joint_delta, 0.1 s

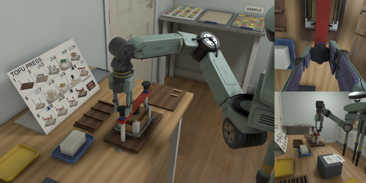R joints 52 116 -74 106 -60 97 144, 659 58 179, 0 0 -100, -100 -9 0, 35. Torso joints 600. Base. Camera 234 796 802, 37 -76 -54, -89 -45 1

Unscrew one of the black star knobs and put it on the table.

R491470520500479527355491 B500500500
